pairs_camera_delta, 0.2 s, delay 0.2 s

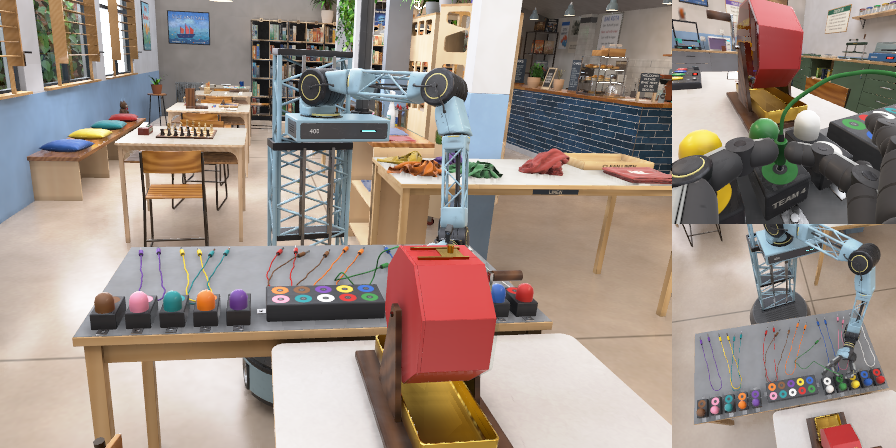R 253 146 1355, -38 36 -85, -93 -16 34, 5, tips 0 -18 160, 30 95 176, 0 10 160, -30 95 176. Base. Camera 614, 4 -95 -31

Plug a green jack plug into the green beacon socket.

position x=+0 y=+3 z=-1 rotation rx=+0.2 ry=-0.1 rz=+0.2 grip=+6 thumb thumb_x=+0 thumb_y=-4 thumb_z=+0 index index_x=+0 index_y=+1 index_z=+0 middle middle_x=+0 middle_y=+4 middle_z=+0 ring ring_x=+0 ring_y=+0 ring_z=+0 | base forward=+0 left=+0 turn_left=+0.0
